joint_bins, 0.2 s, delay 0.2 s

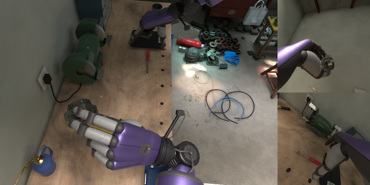R joints 28 102 -63 104 74 -9 21, 589 -838 100, 14 -1 -99, 99 0 14, 122, tips 27 -19 216, 26 182 217, 11 76 130, -17 70 116, -37 68 104. L joints 63 4 -98 100 -52 -99 129, 755 -165 388, 92 -38 -11, -31 -49 -81, 70, tips 26 -32 218, 42 -130 219, 11 -126 219, -18 -75 98, -39 -73 89. Torso joints 617. Camera 588 148 981, 2 -58 -81, -100 -8 3

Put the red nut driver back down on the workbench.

129 129 130 132 128 125 128 179 128 132 129 128 124 129 128 128 128 128 128 128 128 128 128 128 128 128 128 128 128 128 84 128 128 128 128 128 128 128 128 128 128 128 128 128 128 128 128
